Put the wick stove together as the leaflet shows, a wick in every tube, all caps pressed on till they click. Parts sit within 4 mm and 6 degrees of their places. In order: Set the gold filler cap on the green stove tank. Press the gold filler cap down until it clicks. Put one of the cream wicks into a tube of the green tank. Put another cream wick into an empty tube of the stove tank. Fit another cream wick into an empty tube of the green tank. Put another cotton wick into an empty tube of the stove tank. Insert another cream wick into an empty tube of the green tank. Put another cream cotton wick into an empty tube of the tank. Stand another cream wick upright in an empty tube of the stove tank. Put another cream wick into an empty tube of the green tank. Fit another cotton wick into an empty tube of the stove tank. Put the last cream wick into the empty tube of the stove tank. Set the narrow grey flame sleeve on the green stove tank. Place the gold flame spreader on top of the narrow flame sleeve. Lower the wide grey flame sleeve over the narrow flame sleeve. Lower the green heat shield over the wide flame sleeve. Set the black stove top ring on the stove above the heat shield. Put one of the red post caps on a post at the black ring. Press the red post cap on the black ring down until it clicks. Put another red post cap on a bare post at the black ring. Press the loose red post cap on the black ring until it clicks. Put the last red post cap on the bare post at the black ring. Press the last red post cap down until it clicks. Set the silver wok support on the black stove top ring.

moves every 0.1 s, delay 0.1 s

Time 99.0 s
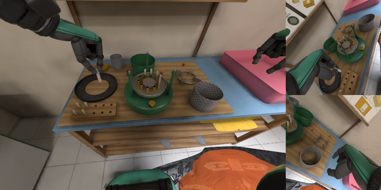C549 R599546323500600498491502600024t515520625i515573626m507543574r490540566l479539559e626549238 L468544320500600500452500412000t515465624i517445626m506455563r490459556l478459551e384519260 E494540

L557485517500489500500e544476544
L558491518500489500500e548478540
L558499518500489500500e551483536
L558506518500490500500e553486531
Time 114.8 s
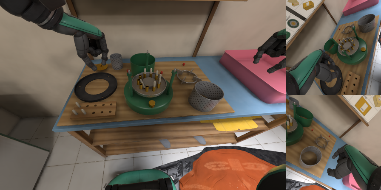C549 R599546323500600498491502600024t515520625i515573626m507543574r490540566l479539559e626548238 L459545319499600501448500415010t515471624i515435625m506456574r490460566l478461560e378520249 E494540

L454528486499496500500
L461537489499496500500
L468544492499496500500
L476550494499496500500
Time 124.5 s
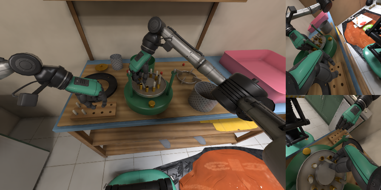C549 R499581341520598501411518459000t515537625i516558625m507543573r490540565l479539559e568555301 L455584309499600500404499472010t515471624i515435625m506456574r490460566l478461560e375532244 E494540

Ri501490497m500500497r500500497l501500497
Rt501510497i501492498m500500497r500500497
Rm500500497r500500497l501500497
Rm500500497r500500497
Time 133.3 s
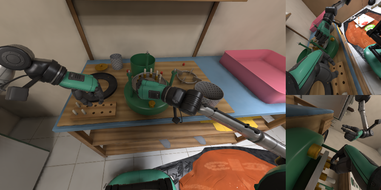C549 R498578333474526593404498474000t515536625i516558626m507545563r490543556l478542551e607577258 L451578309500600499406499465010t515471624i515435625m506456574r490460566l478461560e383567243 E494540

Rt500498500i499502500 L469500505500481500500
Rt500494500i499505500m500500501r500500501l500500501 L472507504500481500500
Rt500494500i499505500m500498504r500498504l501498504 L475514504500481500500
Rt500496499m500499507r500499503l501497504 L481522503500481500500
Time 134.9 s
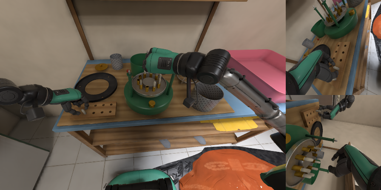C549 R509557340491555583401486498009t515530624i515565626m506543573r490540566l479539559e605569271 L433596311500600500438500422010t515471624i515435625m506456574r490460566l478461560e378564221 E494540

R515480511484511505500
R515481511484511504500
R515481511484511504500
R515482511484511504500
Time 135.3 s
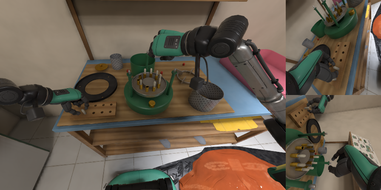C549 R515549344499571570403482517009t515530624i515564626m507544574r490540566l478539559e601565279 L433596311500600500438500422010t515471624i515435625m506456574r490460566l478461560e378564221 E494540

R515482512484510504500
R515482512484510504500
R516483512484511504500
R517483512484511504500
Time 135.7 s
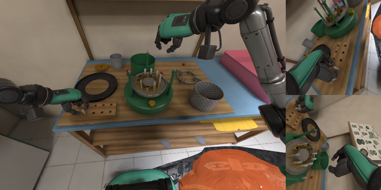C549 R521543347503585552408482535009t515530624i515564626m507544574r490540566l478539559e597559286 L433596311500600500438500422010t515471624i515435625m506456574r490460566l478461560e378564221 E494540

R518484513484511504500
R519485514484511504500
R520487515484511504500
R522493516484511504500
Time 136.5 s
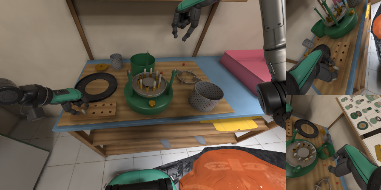C549 R535538356502600509424496565009t515530624i515564626m507544574r490540566l478539559e592550293 L433596311500600500438500422010t515471624i515435625m506456574r490460566l478461560e378564221 E494540

R504517504492505502500
R502511502
hold
R501501501500500500500
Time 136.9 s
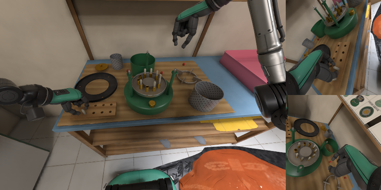C549 R536544357501600499428501570009t515530624i515564626m507544574r490540566l478539559e592552292 L433596311500600500438500422010t515471624i515435625m506456574r490460566l478461560e378564221 E494540

hold
hold
L502500501t500498500i500501500
Lt500496500i500504500
L502500500
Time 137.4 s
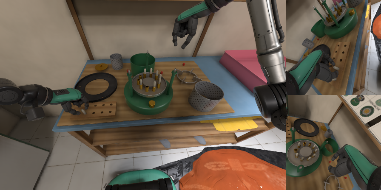C549 R536544357501600499429501570009t515530624i515564626m507544574r490540566l478539559e592552292 L433596311500600500438500422009t515470624i515436625m506456574r490460566l478461560e378564221 E494540

Lt500496500i500504500
Lt500497500i500504500
Lt500497500i500504500
Lt500497500i501504500
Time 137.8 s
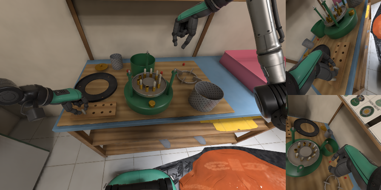C549 R536544357501600499428501570009t515530624i515564626m507544574r490540566l478539559e592552292 L433596311500600500438500422002t515465624i516441625m506456574r490460566l478461560e378564221 E494540

L501499501t500496500i501505500
L501491501t500499499i500503499
L501480501t501495498i501506497m500500498r500500498l501500498
L502465501t501492497i501508497m500500497r500500497
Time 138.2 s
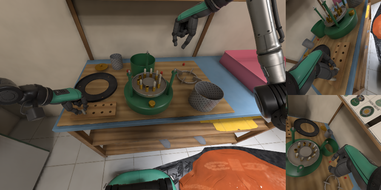C549 R536544357501600499428501570009t515530624i515564626m507544574r490540566l478539559e592552292 L433594311500600500438500422000t515465624i516443626m506456574r490460566l478461560e377563222 E494540

L502454501i501507498m500500497l501500497
L504446502m500500497r500500497l501500497
L506442503m500500497r500500497
L510441504m500500497r500500497l500500498
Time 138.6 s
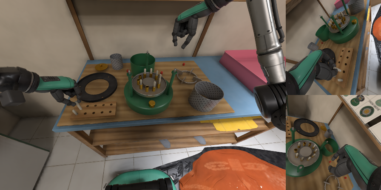C549 R536544357501600499428501570009t515530624i515564626m507544574r490540566l478539559e592552292 L434576311500600500437500422000t515464624i516444625m506456570r490460562l479461556e376558230 E494540

L513441505m500500497r500500497l500500498
L518442506
L523444507m500500497r500499497l500499498
L531449510
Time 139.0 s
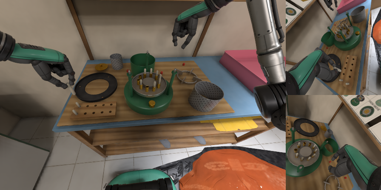C549 R536544357501600499428501570009t515530624i515564626m507544574r490540566l478539559e592552292 L439552313500600499437500422000t515464624i516444625m506456567r491460559l479461554e380554249 E494540

L538454512
L546463514m500500497r499499499l500499499e526473549
L552473516e528473542
L556486518e532480538
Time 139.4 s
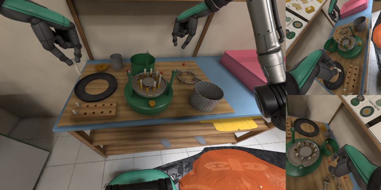C549 R536544357501600499428501570009t515530624i515564626m507544574r490540566l478539559e592551292 L455535317500600499437499422000t515464624i516444625m506456564r490459557l478459552e391545269 E494540

L558495518m500499499r500499499l500499499
L559504518
L558510518
L557517518
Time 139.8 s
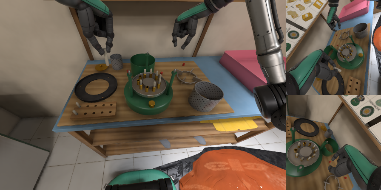C549 R536545357501600499428501570009t515530624i515564626m507544574r490540566l478539559e592552292 L478534324499600499437499422000t515464624i516444625m506455563r490458556l478458551e406541283 E494540

L554524517
L548534515
L541543513
L529549510
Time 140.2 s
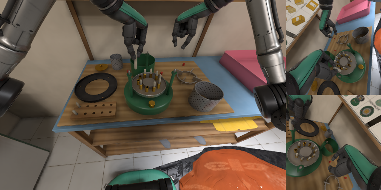C549 R536545357501600499428501570009t515530624i515564626m507544574r490540566l478539559e592552292 L498545330499600499437499422000t515464624i516444625m506455563r490458556l478458551e418544288 E494540

L519550507
L510542504
L504530503
L501516502
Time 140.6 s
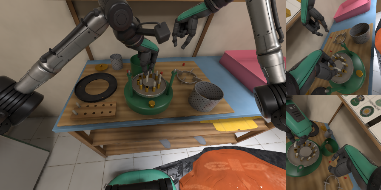C549 R536545357501600499428501570009t515530624i515564626m507544574r490540566l478539559e592552292 L505562332500600499438499422000t515464624i516444625m506455563r490458556l478458551e419553287 E494540

L501507501
hold
hold
L501504500501500498500
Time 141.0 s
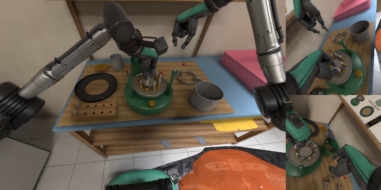C549 R536544357501600499428501570009t515530624i515564626m507544574r490540566l478539559e592552292 L505565333500600500437500422000t515464624i516444625m506455563r490458556l478458551e418554286 E494540

L501508499503500497500
L501509499503500497500
L501508500
L501509501
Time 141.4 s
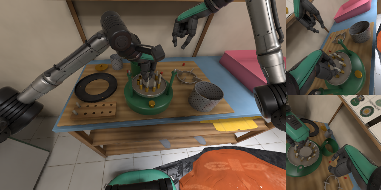C549 R536544357501600499428501570009t515530624i515564626m507544574r490540566l478539559e592552292 L505568332503600503438504422000t515464624i516444625m506455563r490458556l478458551e416557285 E494540

L501512501e496502497
L501513501
L501512501
L501510500
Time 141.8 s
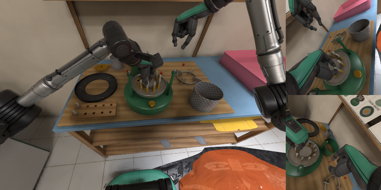C549 R536545357501600499428501570009t515530624i515564626m507544574r490540566l478539559e592552292 L505573332503600503438504422000t515464624i516444625m506455563r490458556l478458551e415558283 E494540

L501506501
L501504501
hold
hold
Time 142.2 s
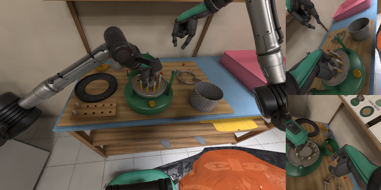C549 R536545357501600499428501570009t515530624i515564626m507544574r490540566l478539559e592552292 L505574332504600503438505422000t515464624i516444625m506455563r490458556l478458551e415559283 E494540

hold
Lt501495499i501505498r500499500
Lt500498500i500502500
Lt500501500i500499500r500501500
Lt500501500i500499500r500501500
Lt500502500i500498500
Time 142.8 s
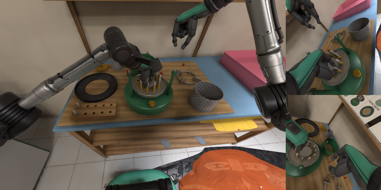C549 R536545357501600499428501570009t515530624i515564626m507544574r490540566l478539559e592552292 L505574332504600503438505422002t515465624i516442626m506455563r490458556l478458551e415559283 E494540

Lt500502500i499497500
Lt500505500i499494500m500500502r500500501l500501501
Lr500502503
Lm500501507r500501506l501502505
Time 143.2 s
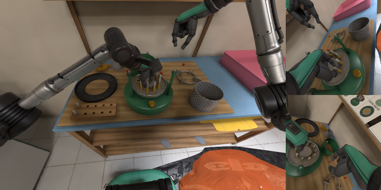C549 R536545357501600499428501570009t515530624i515564626m507544574r490540566l478539559e592552292 L505574332503600503438504422009t515469624i515437626m507455564r490459557l478459552e415559283 E494540

Lm500503506l501501503
L501499501i500499500m500501507r500500503l501502504
L501493501m500500505r500500502l501502503
L500483501r500500502
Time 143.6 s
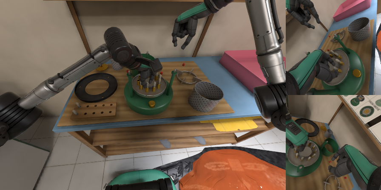C549 R536545357501600499428501570009t515530624i515564626m507544574r490540566l478539559e592552292 L505574332503600503438504422010t515470624i515435626m507457572r490460562l479462557e415559283 E494540

L497470500500499500500r500500502l500500502
L492459500500498500500m500500501r500500502
L483454498499497501500r500500502
L473455497499496501500l500499501
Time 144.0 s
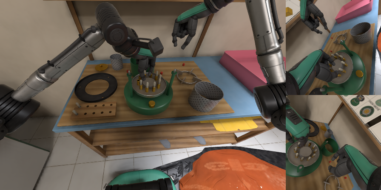C549 R536545357501600499428501570009t515530624i515564626m507544574r490540566l478539559e592552292 L501559332503600503439504421010t515471624i515435626m507457574r490460565l479462559e415552285 E494540

L463461496499495501500
L456468495499495500500
L450476494499495500500
L447482493499495501500
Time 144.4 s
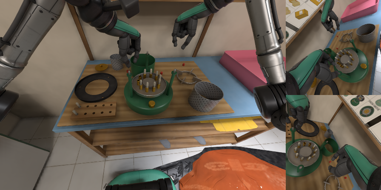C549 R536545357501600499428501570009t515530624i515564626m507544574r490540566l478539559e592552292 L484545329503600502445504417010t515471624i515435626m507457574r490460566l479461559e406547282 E494540

L446488493499495501500e464495475
L445493493499495501500
L444498494499495501500
L444502493499494501500
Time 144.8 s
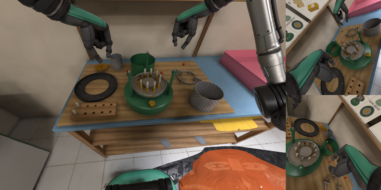C549 R536544357501600499428501570009t515530624i515564626m507544574r490540566l478539559e592552292 L462541326502600502451503413010t515471624i515435626m507457574r490460566l479461559e392546270 E494540

L446508493499494501500
L448515493498494501500
L451525494498495501500
L456533495499495501500
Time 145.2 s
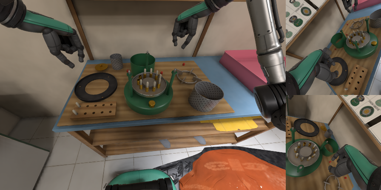C549 R536544357501600499428501570009t515530624i515564626m507544574r490540566l478539559e592552292 L441547323502600501458501409010t515471624i515435626m507457574r490460566l479461559e380548253 E494540

L463541495499494501500
L470546496499494500500
L477551497499495500500
L483554498500495501500
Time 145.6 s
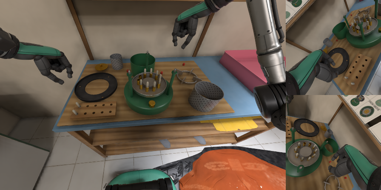C549 R536544357501600499428501570009t515530624i515564626m507544574r490540566l478539559e592552292 L427565321502600500465500406010t515471624i515435626m507457574r490460566l479461559e373545233 E494540

L488556499500496501500
L492556500500496501500
L496551500499497500500
L499544500499497500500
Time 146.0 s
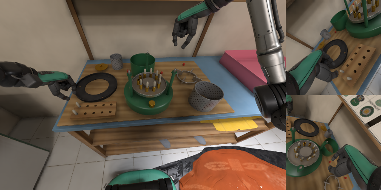C549 R536544357501600499428501570009t515530624i515564626m507544574r490540566l478539559e592552292 L423587320501600499470500405010t515471624i515435626m507457574r490460566l479461559e372542225 E494540

L500532501
L501521501
L501511501
hold
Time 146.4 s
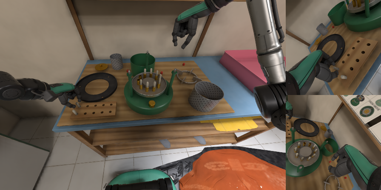C549 R536544357501600499428501570009t515530624i515564626m507544574r490540566l478539559e592552292 L423596320501600499472499404010t515471624i515435626m507457574r490460566l479461559e372544225 E494540

hold
hold
L501502501t500496500i500506500
L500503501
L500503501t500496500i501506500
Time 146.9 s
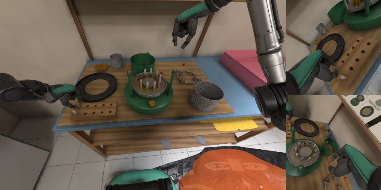C549 R536544357501600499428501570009t515530624i515564626m507544574r490540566l478539559e592552292 L423597320501600499472499404005t515468624i515439626m507457574r490460566l479461559e372544225 E494540

Lt500496500i501506500
Li501506500
Lt500497500i501506499
Lt500499499i500504498
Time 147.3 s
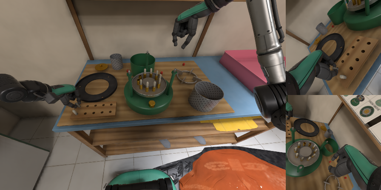C549 R536544357501600499428501570009t515530624i515564626m507544574r490540566l478539559e592552292 L423597321501600499472499404000t515465624i516444626m507457574r490460566l479461559e372544225 E494540

L501499501t501494498i501507497m500500498r500500498l500500498
L501491501t501492497i501507497m500500497r500500497l501500497
L502481501m500500497
L509470503i501507498m500500497r500500497l501499497
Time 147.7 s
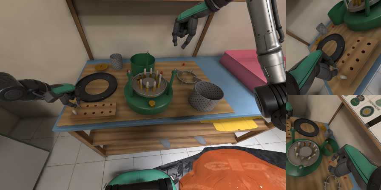C549 R536544357501600499428501570009t515530624i515564626m507544574r490540566l478539559e592552292 L423594321501600499472499404000t515465624i516445625m507457571r490460563l479461557e372544225 E494540

L517465507500499500500m500500497r500500497e503510516
L530465513500498500500m500500497l500500498
L539468518i501508497m500500497r500500497l500500498
L547473520500498500500m500500497l500500498
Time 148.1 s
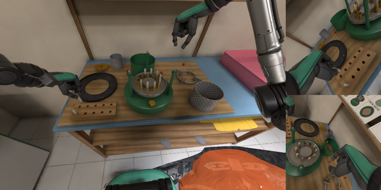C549 R536544357501600499428501570009t515530624i515564626m507544574r490540566l478539559e592552292 L433581325501600499474499404000t515464623i516445626m507456568r490460560l479460554e375552237 E494540

L549476521500497501500m500500497r500499497l500499498
L550479521500497501500
L550481521500497500500m500499497l500499499
L550484521501497500500r499499499l500499499
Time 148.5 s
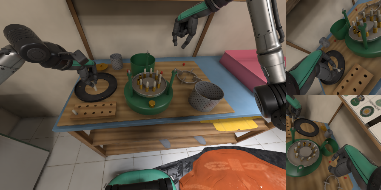C549 R536544357501600499429501570009t515530624i515564626m507544574r490540566l478539559e592551292 L452572333500600499477499403000t515465624i516445625m507456565r491459557l479459552e388560260 E494540

L551485521501497500500
L551485522
L552486522500498500500r500499499
L552487522500497500500e542487534
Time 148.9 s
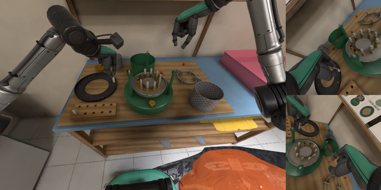C549 R536544357501600499429501570009t515530624i515564626m507544574r490540566l478539559e592551292 L472566341500600499480499402000t515465624i516445625m507455563r490458557l478458551e405559277 E494540

L551489521501497500500
L549492521501498500500
L545497519501498500500
L532503514
